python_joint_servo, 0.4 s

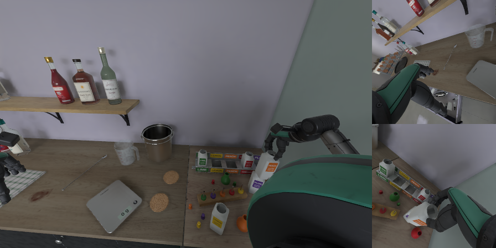R joints -44 34 73 123 55 -83 12, 210 -603 278, -1 0 -100, 79 -61 -1, 35, tips 14 19 124, 24 70 125, 7 70 126, -10 42 56, -22 42 51. L joints 45 22 -18 97 23 -97 20, 571 207 321, 0 0 -100, -100 0 0, 96, tips 15 12 123, 21 -106 124, 4 -106 125, -13 -107 122, -28 -104 102. Torso joints 430. Base. Head -36 29. Camera 75 -53 657, 71 -51 -49, -58 -81 0
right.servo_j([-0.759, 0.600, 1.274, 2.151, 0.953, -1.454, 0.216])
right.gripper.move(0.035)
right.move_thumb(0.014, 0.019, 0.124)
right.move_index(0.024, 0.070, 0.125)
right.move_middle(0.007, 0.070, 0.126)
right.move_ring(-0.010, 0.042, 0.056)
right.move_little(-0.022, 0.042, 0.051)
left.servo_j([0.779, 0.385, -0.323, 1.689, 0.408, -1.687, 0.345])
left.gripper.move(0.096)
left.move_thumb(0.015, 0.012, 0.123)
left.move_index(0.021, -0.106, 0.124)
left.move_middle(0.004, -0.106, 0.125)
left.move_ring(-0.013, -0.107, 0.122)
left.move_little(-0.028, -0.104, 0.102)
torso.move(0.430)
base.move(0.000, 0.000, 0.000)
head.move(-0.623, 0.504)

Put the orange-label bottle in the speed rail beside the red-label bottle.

right.servo_j([-0.641, 0.904, 1.022, 1.951, 0.875, -1.381, 0.426])
right.gripper.move(0.021)
right.move_thumb(0.016, 0.032, 0.122)
right.move_index(0.023, 0.063, 0.124)
right.move_middle(0.006, 0.064, 0.124)
right.move_little(-0.021, 0.041, 0.051)
left.servo_j([0.781, 0.385, -0.322, 1.688, 0.409, -1.688, 0.345])
